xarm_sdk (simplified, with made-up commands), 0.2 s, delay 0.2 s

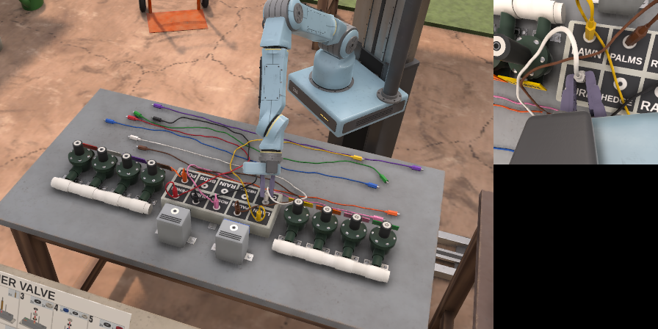R 597 401 77, 37 57 -74, 87 -49 5, 13. Base. Camera 1264 1303 1268, -39 -60 -69, -85 52 3
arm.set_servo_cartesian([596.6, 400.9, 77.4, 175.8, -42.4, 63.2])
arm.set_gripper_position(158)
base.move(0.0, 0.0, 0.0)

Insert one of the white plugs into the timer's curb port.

arm.set_servo_cartesian([596.6, 401.0, 59.4, 176.3, -41.8, 62.8])
arm.set_gripper_position(0)
